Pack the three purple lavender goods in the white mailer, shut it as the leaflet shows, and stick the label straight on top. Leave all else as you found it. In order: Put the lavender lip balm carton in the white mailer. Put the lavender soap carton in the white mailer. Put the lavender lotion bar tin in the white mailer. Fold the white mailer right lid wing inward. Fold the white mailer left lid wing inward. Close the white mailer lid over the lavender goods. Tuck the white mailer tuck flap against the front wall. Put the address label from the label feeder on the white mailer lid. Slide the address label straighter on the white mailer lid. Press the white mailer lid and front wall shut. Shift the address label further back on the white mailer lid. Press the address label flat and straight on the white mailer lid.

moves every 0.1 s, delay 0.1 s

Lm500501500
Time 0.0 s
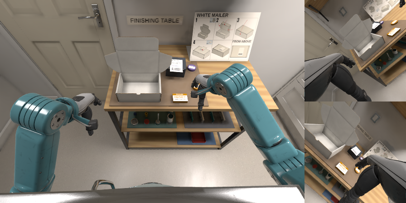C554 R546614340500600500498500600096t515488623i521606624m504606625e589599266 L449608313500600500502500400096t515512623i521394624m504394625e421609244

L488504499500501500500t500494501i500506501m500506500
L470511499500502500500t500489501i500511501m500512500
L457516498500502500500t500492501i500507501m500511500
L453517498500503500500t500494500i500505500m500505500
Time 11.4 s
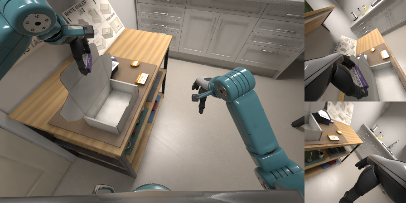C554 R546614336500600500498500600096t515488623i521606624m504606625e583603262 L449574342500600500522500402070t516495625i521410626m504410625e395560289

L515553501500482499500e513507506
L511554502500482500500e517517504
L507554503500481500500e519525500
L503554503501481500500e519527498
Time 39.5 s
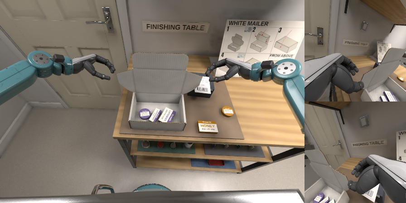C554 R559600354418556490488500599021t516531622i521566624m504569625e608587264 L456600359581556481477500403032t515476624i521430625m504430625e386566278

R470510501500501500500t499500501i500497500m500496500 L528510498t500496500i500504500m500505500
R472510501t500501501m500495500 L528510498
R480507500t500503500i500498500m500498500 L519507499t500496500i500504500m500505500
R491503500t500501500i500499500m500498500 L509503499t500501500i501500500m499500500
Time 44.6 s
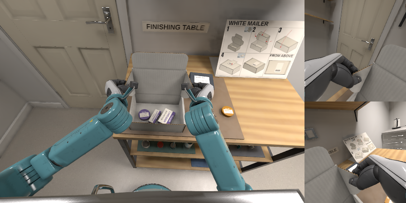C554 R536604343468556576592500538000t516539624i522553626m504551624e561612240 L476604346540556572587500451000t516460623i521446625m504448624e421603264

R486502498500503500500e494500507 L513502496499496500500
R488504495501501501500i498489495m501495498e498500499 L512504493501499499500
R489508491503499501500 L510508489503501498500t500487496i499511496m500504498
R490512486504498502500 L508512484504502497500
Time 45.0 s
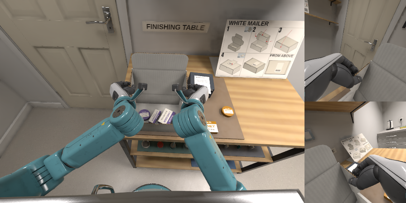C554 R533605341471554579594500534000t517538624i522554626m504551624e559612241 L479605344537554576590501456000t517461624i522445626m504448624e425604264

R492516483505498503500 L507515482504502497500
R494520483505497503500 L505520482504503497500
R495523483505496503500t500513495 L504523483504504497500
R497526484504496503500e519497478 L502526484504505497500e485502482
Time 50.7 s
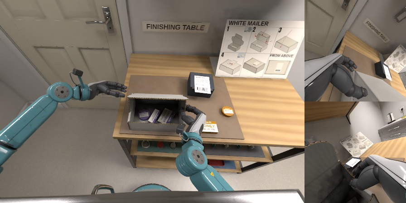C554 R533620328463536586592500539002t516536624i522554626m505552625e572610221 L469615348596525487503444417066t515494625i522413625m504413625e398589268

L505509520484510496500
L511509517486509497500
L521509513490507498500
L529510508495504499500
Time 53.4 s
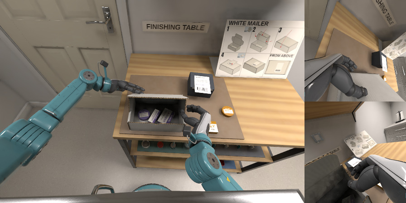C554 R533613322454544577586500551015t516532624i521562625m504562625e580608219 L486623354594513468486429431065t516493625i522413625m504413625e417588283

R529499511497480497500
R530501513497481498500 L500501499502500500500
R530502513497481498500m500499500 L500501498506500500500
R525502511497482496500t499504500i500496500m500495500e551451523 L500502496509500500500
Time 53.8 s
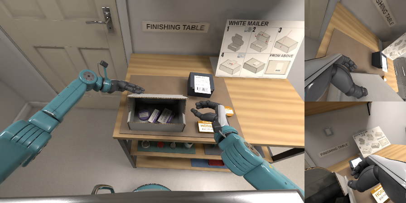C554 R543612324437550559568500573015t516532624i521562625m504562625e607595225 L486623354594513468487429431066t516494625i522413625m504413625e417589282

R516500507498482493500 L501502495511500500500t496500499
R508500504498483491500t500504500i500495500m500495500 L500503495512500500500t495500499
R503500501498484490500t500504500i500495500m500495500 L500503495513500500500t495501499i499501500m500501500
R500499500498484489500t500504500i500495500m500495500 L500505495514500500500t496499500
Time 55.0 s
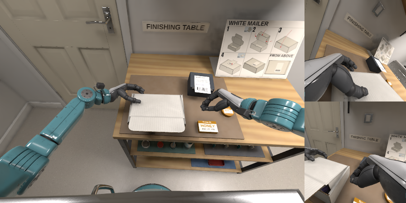C554 R550614325443582502497495600000t513543623i517552625m504549624e630558252 L486627350594526480485478404064t517494625i521415625m504414625e416600267

R497500499498483489500t502501499i504498499m500501500 L500505498515500500500t498481499i499510500m500506500
R498500499498488491500t501501499i502498499 L500504499511500500500t496501500i500496500m500499500
R499500500499494496500 Lt494508500
Ri500498500 L500503500t492511500
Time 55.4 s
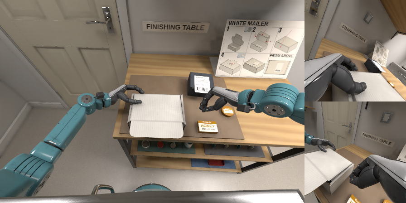C554 R550614324456589490477500597000t515542623i521552625m504550624e629557257 L486628350594529484485495401049t520483624i521420625m504417625e419602265

Rm500499500 Lt491511499
Lt491509499
Lt492507499
Lt491506499
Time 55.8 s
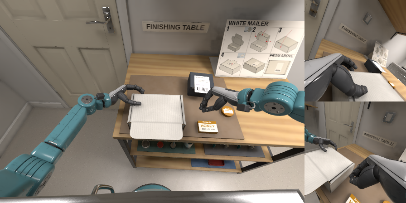C554 R550614324456589489476500597000t515542623i521552626m504549625e629557257 L486628350595529484485495401060t518491624i521416625m504416625e419602265

hold
Lt492503499
R496500498501498500500
R488500493503491501500i500497499 Lt491502500
R481500488505485501500
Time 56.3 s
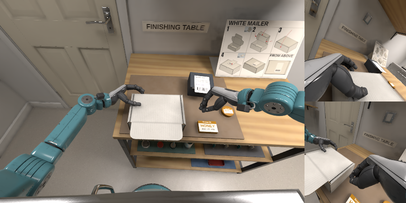C554 R549614324456589489475499597000t515541623i521552626m504549625e629558257 L486628350595529484485495401063t516493624i521416625m504416625e419602265

R478500487506483502500 Lt491501500
R477500487506483502500
R477500487506483502500 Lt491501499
R477500486506482502500 Lt491500499
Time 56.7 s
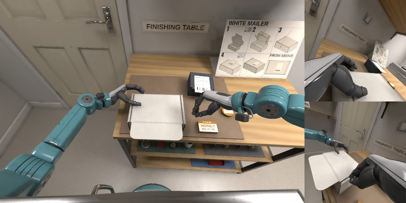C554 R539614318457589486451490587000t515541623i522551626m504549625e627560260 L486628350595528484485495401062t516492625i521416625m504416625e419602265

R477500487506482502500
R477500487506482502500
R477500487506483502500 Lt491500499
R476501487506483502500t501503500 Lt490499499
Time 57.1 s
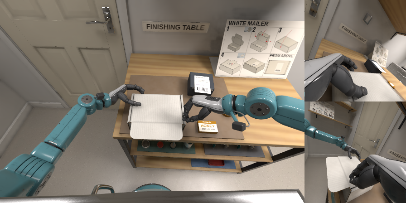C554 R529614312458589483431481570000t515541623i522551626m504549625e624564264 L486628350595528484485494401062t516492625i521416625m504416625e419602265

R471502488506482502500
R466503490506482502500e481514522
R460505491506483502500 Lt490498499
R456507492506483501500
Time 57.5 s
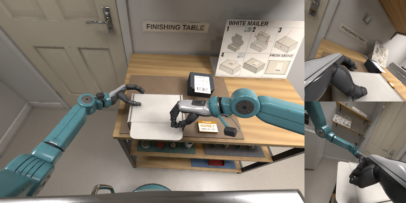C554 R518615308460590481418474551000t515541624i522551626m504549625e619568269 L486628350595528484485494401062t515492624i521416625m504416625e419602265

R453508493506483501500
R453507494506483502500
R453507493506483502500
R461513494507485501500 Lt490497499
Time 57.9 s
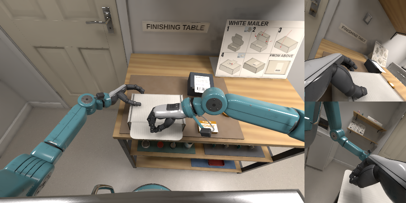C554 R499618304463591479408469526000t515542624i522551626m504549625e604577281 L486628349595528484485494401061t515492624i521416625m504416625e419602265

R478527495509492499500
R493538496511498498500
R500541495513500498500
R501541494514500497500t501511496i499492497m501498499e498512489
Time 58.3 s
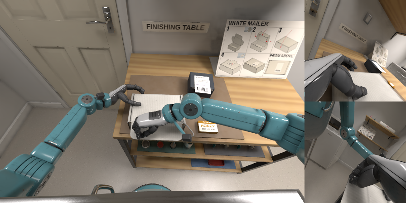C554 R488629303467594488406468508000t515542624i522551626m504549624e593585283 L486628350595528484485494401061t515492624i521416625m504416625e418602265

R501540494515500496500t503523490i498484493m501494498
R500532498516500497500t505533482i497477488m501491495 Lt490497498
R500520504517501497500 L499504501499500501500
R500507510516501497500m500491495 L499502501495500501500t490496499
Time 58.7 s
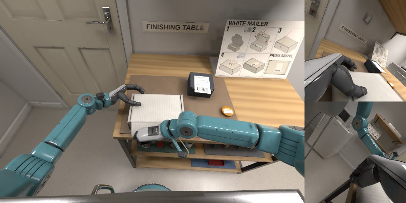C554 R488644301471595510404471500000t514545623i521551625m505548624e592590277 L486628350595528484485494401061t516491624i521416625m504416625e418602265

R500496515513502497500t505529484 L499501503490500501500
R500487517509502497500t504524487i498482490m499493496 L499500504485500501500
R501477519t502516492i499487494m499496498 L500499503483500502500t494501500m500504500
R501472518501501498500t502508496i500492497m499499500 L500500501483500502500t495503500m499508500
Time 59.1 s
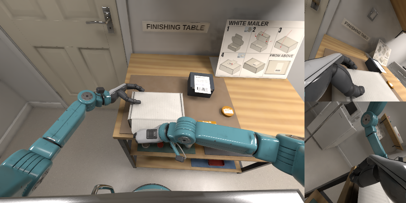C554 R488643305475594525403475497000t514546623i521550625m504548624e591592275 L486627351595526481486481403059t511486624i521416625m505409625e417600268

R500469515498502497500t500499499i499498500m500502501 L501501501483501501500t494504500m499510500e494489514
R500469512495502496500t500496500i497502501m500502501 L501502501482501501500t493504499m499511499
R500470511492502497500 L501503501482501502500t492504499m500512499
R500474514491501498500t500499500 L501503500484500502500m500512498
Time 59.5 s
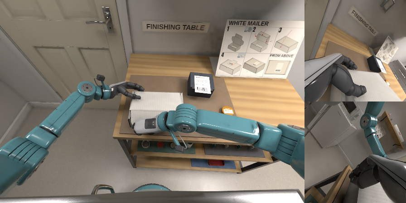C554 R489632310480595523402480499000t514544622i523551626m504548624e591588281 L485624353594521474486457411061t515489624i521416625m504410626e415595274

R500483520492501499500m499502501 L501503499487500502500t491503499m499512498
R500490522494501499500 L501504498491501502500m499512498
R500494514 Lt490499500
hold
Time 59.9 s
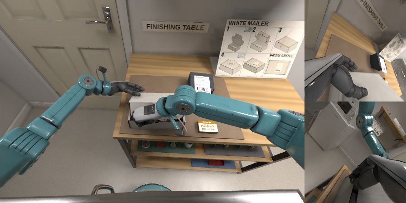C554 R489626316483598512401483502000t514542622i522550626m503548625e588582288 L486624354594517470486440421064t515495624i521416625m504417625e416591279

R500497501 Lt493496500m500507500
Ri501501500 Lt498496500i500502500m500503500
L500503497502500500500t501492500i500505500m500502500
R500498501502500500500 L500504495507500500500t502487500i500508500m500503500
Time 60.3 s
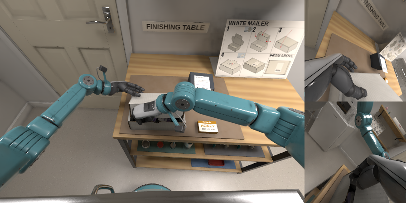C554 R489625317483598512401483502000t514542622i522550626m503549625e588581288 L486624354594518470486440421062t514494625i521416625m504418625e416591279

R500499500504500500500m500501500 L500504494512500500500
R500499499505500500500t500500499 L500504494515501500500t498492499m500505500
R500499498504500500500 L501505494517501499500i500502500m500506500
R500499498 L501506494517500499500t495499500i500501500
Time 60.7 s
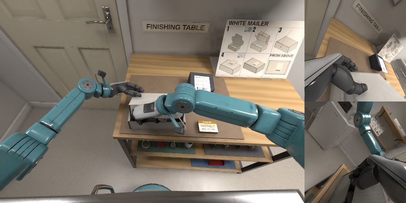C554 R489625317483597516401483501000t513542622i522549625m503549625e588582288 L485625352594521473486452413050t521485625i521424625m505417625e414594275

R500498496500500501500 L501506493517500500500t495500500i500499500
R500497494498500502500 L501506493517500500500t494501500
R500496491496500502500t501501500m501500500 L501507494517501500500t494502500m499505499
R500495489495500502500 L501506494517501499500t495503500i500499500
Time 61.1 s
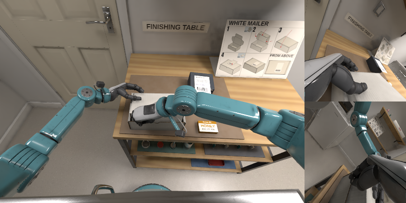C554 R489625315482597517402482501000t513541622i522548625m503550625e589582287 L485626351594526479486475404048t521484624i521424625m505418626e415598269

R500493489495500502500 L501506495516500499500m499504500
R501489493497500503500m500499500 L501507495515500500500i500499500m500503500
R500488497 L500506496512500500500
R500493499 L501505497t495503500
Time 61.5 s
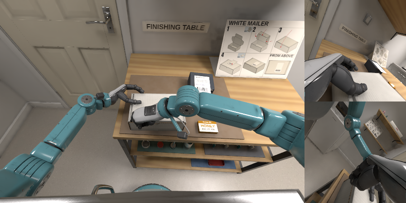C554 R489621311479597511402479502000t513541622i522548625m504550625e591582286 L485628350595529486486498401049t520485624i521423625m504419626e419602264

hold
L501504498
hold
R503499503502498499500t501501500i501506502m500501500 L500501500498501501500
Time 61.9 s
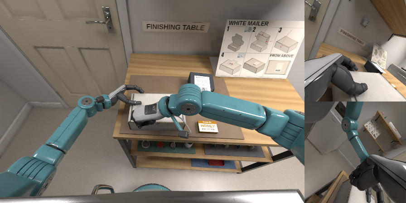C554 R489619310478597511403478502000t513541622i522548625m504549625e591582286 L485628350595529487486503401050t521485624i521422625m504419626e420603264

R509498509507494496500t501495501i501511503m500506501 L499493505492501501500
R515498514511491493500t500486501i502516502m500512501 L497483509490501502500t495497500i500503500m500505499
R518498515513489491500t500484501i501517500m500516500 L494472510495502504500t499483498i499510499m500508499
R518498515513489490500i499513500 L494471509502505508500t501470493i499519496m500512497
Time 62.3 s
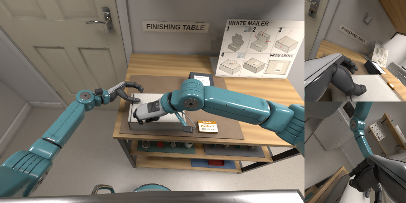C554 R494619316485596522402487488017t513530623i524562627m504561626e593577289 L484622352593531482484492402042t516482624i521426625m504424625e415599268

R518498515512489491500i498506499 L498480510507507511500t499501500i500500501m500500501
R518499515512489491500t501499501 L502491511509509513500t499505502i501498501m500502501
R518498516513489491500i499499499 L504496510510510514500t499502502i500500501m500500501
R518498516513489491500 L504495510510510514500t500502501i500501500m500501500
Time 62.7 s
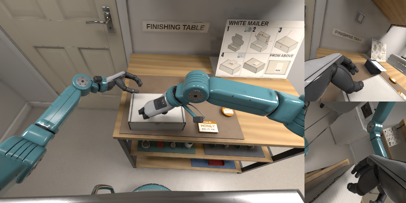C554 R501618322492593536404502473028t514525624i522568626m504567625e595572291 L484617356585547477474499403032t515476624i521430625m504428625e413594274

R518498515512489491500 L504495510510510514500t500496500i500502500m500502500
R518499515512489491500 L504496510510510514500t500503500i500498500
R518499515513489491500t501501500i500499499 L504496510510509514500
R519499515513489491500 L504496510510509514500
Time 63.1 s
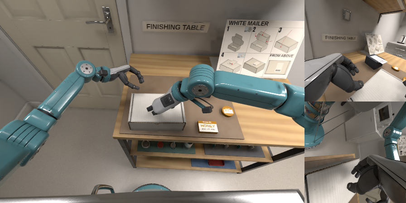C554 R510617330496584554412523459027t515525624i522568626m504567625e598566292 L485616360568569474458507409029t515475624i521432625m504431625e416587284

R519498515513489491500 L505495510510510514500
R519499516513490491500 L505496509510510514500
R519499516513490491500 L505496509510510514500
R518499515512489491500 L505497509509510514500
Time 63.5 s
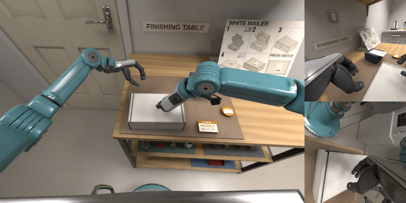C554 R518616337497573568423542452026t515526624i522567625m504567625e602562292 L486615364548584477444510418030t515476624i521431625m504431625e420580291

R518498515512489491500 L505496509510509514500e508482514
R519499516513489491500 L505496509510509514500e508483513
R519499516513489491500 L505496509510510514500
R520499516513490491500 L505497508509510514500
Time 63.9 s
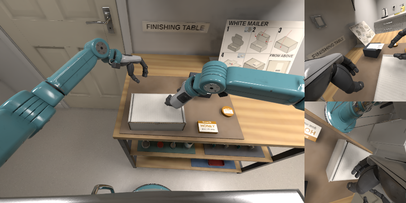C554 R525615343494561579437559450026t515526624i522567625m504567625e604560291 L488614368530594483432508427030t515476624i521431625m504431625e423575295

R520499516513490491500 L505497509510509514500
R519499516513489491500 L505497508510509514500
R519499516512489491500 L505497508510510514500
R520499516512489491500 L504498507508509511500
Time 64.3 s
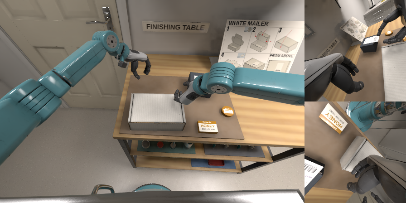C554 R533614351488547588453575454026t515526624i522567625m504567625e608558288 L489613372508600494422503438030t515476624i521431625m504431625e428569300

R520499516513489491500 L502499504505505506500
R520499516513489491500
R519499517513490491500
R519499517513489491500
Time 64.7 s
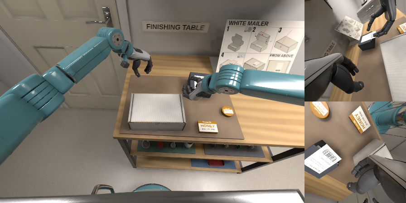C554 R541613358479532592471588463026t515526624i522567625m504567625e612556285 L489613374500600501418500443030t515476624i521431625m504431625e431567301

R520500517513489491500
R521499517513489492500
R521499517512489492500
R517498514511491492500
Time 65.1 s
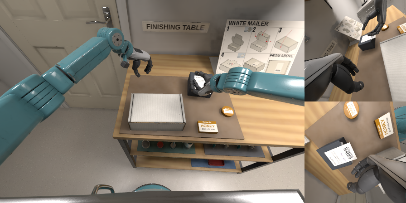C554 R550612365467518593488597477026t515526624i522567625m504567625e615555282 L489613374500600501418500443030t515476624i521431625m504431625e430567301

R509499507
R503500502
R500500500500500500500
hold
B499498501
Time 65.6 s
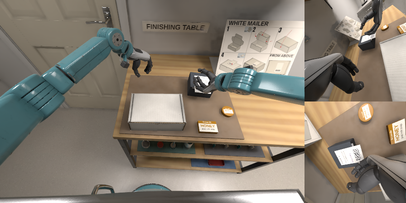C554 R553612368462513591495599484026t515526624i522567625m504567625e617554281 L489613374500600500418500443030t515476624i521431625m504431625e430567301

B493491505
B485480512
B477468519
B471459524
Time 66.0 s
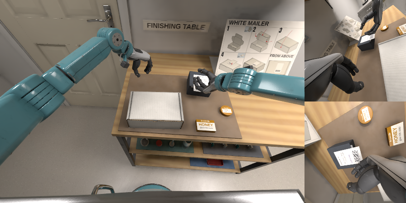C554 R553612368462513591495598483026t515526624i522567625m504567625e616554281 L489613373500600500418500443030t515476624i521431625m504431625e430567302

B467454527
B466453528
B468455526
B473461523
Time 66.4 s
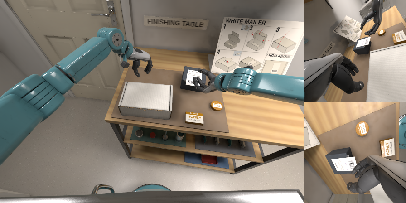C554 R553612368462513592495599484026t515526624i522567625m504567625e615554282 L489613374500600501418500443030t515476624i521431625m504431625e429567304

B479470518
B487482511
B495494504
hold
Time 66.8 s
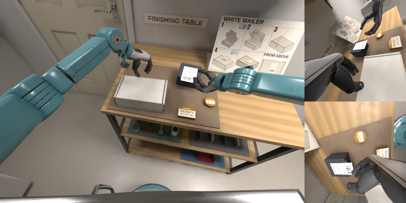C554 R553612368462513591495599484026t515526624i522567625m504567625e616554282 L489613374500600501418500443030t515476624i521431625m504431625e430567301

hold
hold
hold
hold
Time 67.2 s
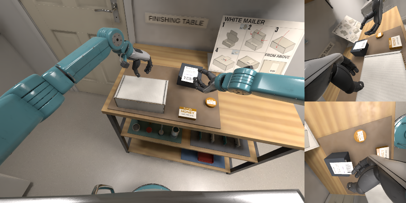C554 R553612368462513591495598484026t515526624i522567625m504567625e616554281 L489613374500600500418500443030t515476624i521431625m504431625e430567301

hold
R499520500
R499538500 L500500500500499500500
R500541500
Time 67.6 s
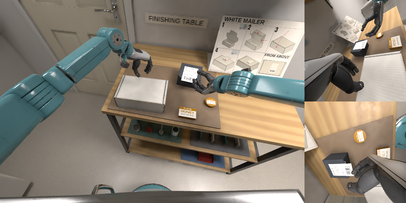C554 R552617368462513591495598483026t515526624i522567625m504567625e616555281 L489613374500600500418500443030t515476624i521431625m504431625e430567301

R500531500
R500517499
R500506499
hold
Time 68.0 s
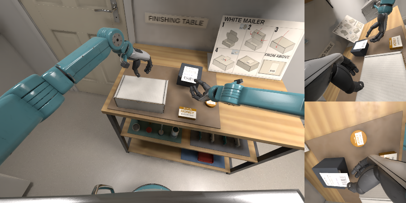C554 R552628368462513591495599484026t515526624i522567625m504567625e612563282 L489613374500600500418500442030t515476624i521431625m504431625e430567301

hold
hold
hold
R500499501
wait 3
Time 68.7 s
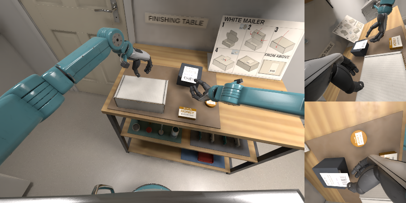C554 R552628368462513592495599484026t515526624i522567625m504567625e612563282 L489613374500600500418500442030t515476624i521431625m504431625e430567301

R496505510
R492510519t500503500i500498500m500497500
R490509522t500505500i500496500m500495500
R492504519
